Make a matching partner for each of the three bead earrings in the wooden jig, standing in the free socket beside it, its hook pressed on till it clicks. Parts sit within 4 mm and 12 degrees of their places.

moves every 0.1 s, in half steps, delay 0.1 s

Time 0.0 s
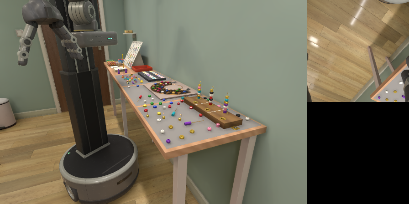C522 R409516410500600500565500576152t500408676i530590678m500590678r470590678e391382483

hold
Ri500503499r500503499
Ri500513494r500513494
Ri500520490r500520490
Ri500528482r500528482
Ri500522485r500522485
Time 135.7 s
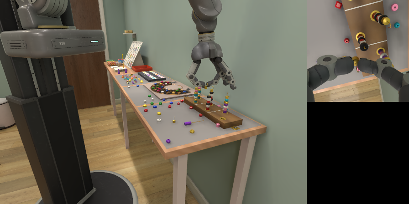C522 R555552422509600500600491501004t500482658i530594676m500510661r470596676e487406404

R517516508500516497500
R507508504
hold
Rm500492495r500498500
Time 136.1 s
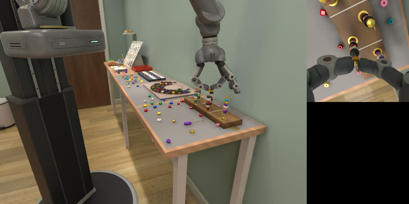C522 R558555424510600499599490489004t500482658i530594676m500510661r470596676e490410409

hold
hold
R501506499500496503500
R501514499502492504500
R500516500500494503500
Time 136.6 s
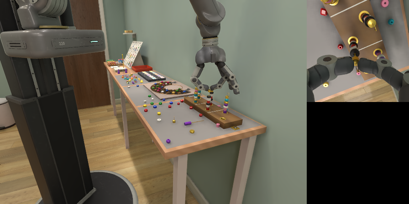C522 R558556424509600499599491491004t500482658i530594676m500510660r470594676e491411408

R500512500500496500500
R500510500500498500500
R500510500
R500510500
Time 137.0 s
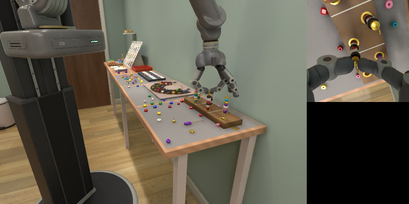C522 R558559424508600499599492494004t500482658i530594676m500510661r470594676e492413407

R500508500
hold
R499504499
hold
hold
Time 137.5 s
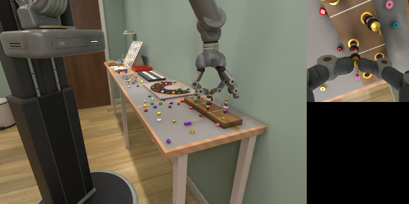C522 R558560424508600499599492494004t500482658i530594676m500510660r470594676e493414408

R499498499
R499494499
R500494500
hold
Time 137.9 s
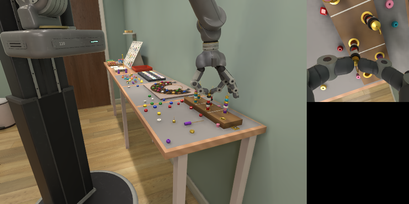C522 R558559424508600499599492494004t500482658i530594676m500510660r470594676e493414407

hold
hold
R500502500t500502499m500496498
R500504500t500500501m500499500
Rt500498500m500502500
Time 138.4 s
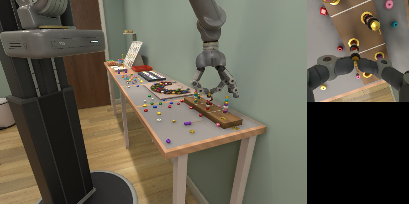C522 R558559424508600499599492494004t500482658i530594676m500510660r470594676e493414408

Rt500497500m500503500
Rt500495500m500505500
R499498499t500491501i500509496m500511500r500509496
R500488500t500487500i500519490m500513500r500519490
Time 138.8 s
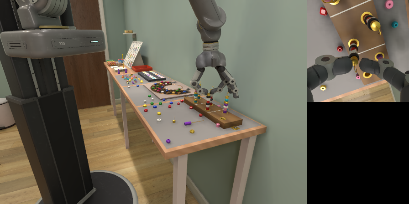C522 R558559424508600499599492494011t500479658i530594676m500513660r470594676e493414408

R499474499499504501500t500493500i500518490r500518490
R493458493495520509500t500498499i500516490r500516490
R485452486491536516500i500513491r500513491
R472478474485546519500i500511492r500511492
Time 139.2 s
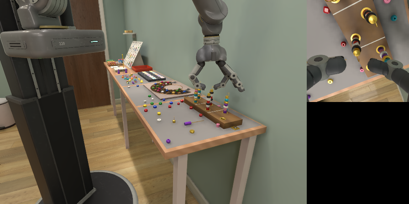C522 R557553423504600496599496484030t500471658i530615665m500525661r470615665e491411409

R459516462482550519500t500501500i500507494r500507494
R456540456479550519500i500503497r500503497
R460546457478550518500
R462548462475550515500i500504496r500503497
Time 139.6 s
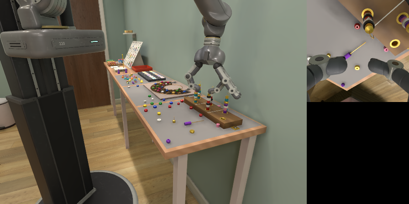C522 R548556414486598485585504448029t500472658i530621660m500525661r470621660e492414416

R461550463472548512500r500503497
R462552464471544511500
R465552464471544511500i500503497
R469550469472540509500r500503497
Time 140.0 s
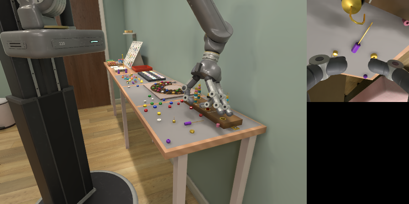C522 R539567406469591474560498420029t500473658i530621660m500525661r470620662e498425423

R475546477475532507500
R485534486483520503500i500503497r500503497
R493522496492510500500r500503497
R497510497i500503497r500503497
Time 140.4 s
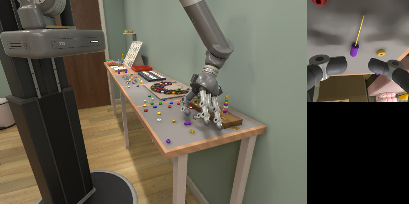C522 R535576401458585468542487410029t500473658i530619662m500525661r470618663e503439429

Ri500503497r500503497
R500500500i500503497r500504496
Ri500503497
R500502500t500504500i500507494m500495499r500509492
R500508500t500505500i500508493
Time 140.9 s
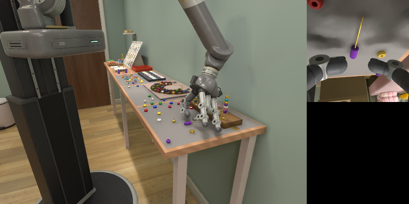C522 R535577401459585468542486410029t500473658i530617664m500525661r470615665e503440429

R500516500m500495500
R500522500t500504500m500495500
R500522500m500495500
R500516500t500503500m500495500
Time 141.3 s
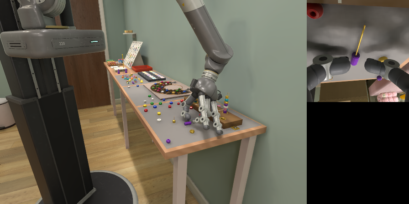C522 R535581401459585468542486410018t500477658i530622660m500519660r470620662e504443429

R499508499t500503500m500495500
R499502499500500500500t500504500m500495500
Rt500504500m500495500
Rt500504500m500495500
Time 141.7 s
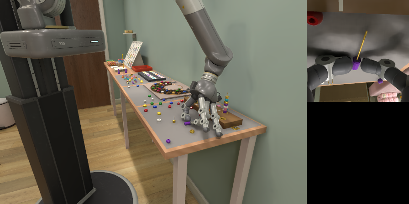C522 R534582401458585468542486410009t500481658i530622660m500513660r470620661e504444429

Rt500504500m500495500
Rt500500499m500499499
Rt500501499i500500499m500497498r500502498
R500500500i500498502r500500499
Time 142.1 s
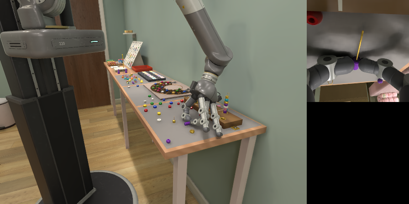C522 R535582401458585468542486410005t500482658i530622660m500511661r470620661e504444429

R500490500t500503499i500497502m500496498r500499501
R500476500i500499501
R500460500i500499500r500501499
R500452500
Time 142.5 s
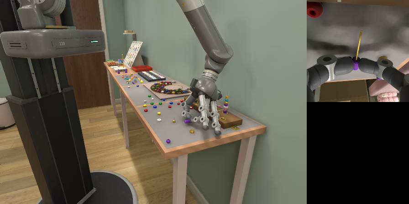C522 R535579401458585468542486410005t500482658i530616665m500511660r470617664e504442429

R500456500502498489500
R497468500506494476500i500496503
R496470499512492467500
R499472499513492463500i500495504
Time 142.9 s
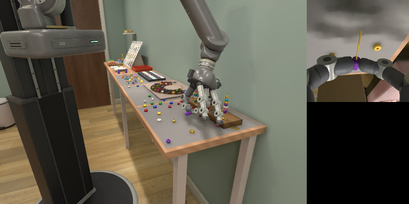C522 R535570401470590469543484411005t500482658i530615665m500511660r470613667e499430429

R504474498511490459500
R508476500513490457500
R514478500514490458500
R518482495514490458500
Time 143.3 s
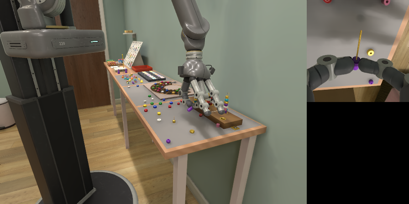C522 R537565401502597477543479412005t500482658i530611668m500511660r470613667e490412427

R523488496516490460500
R527494498516488460500
R532498497518488460500
R532502497520488461500e516508436
